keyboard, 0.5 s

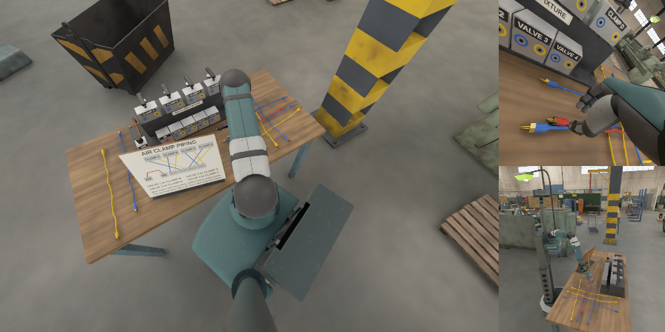R -108 933 731, -5 100 0, -10 0 99, 28, tips 15 25 124, 21 68 126, 4 69 125. Base. Head -51 63. Camera 1811, 0 89 45, 100 0 0

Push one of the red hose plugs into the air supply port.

> d1 f5 s7 x3 thumb 0 3 -1 index 0 -3 -1
